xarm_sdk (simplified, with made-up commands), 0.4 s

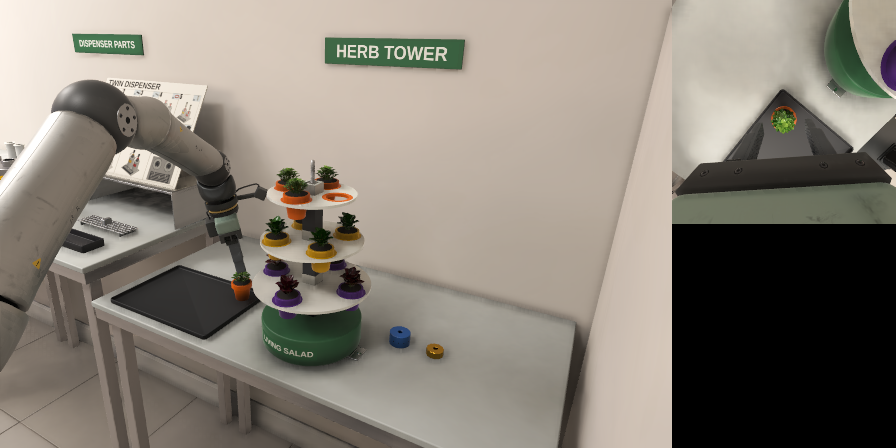R 683 184 102, 15 -15 -98, -71 -70 0, 59. Base. Camera -58 -470 560, 82 45 -35, 49 -87 2
arm.set_servo_cartesian([682.6, 184.2, 101.7, -179.9, -11.9, -45.3])
arm.set_gripper_position(454)
base.move(0.0, 0.0, 0.0)

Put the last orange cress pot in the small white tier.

arm.set_servo_cartesian([685.3, 184.0, 70.1, -179.9, -11.9, -45.2])
base.move(0.0, -0.2, 0.0)
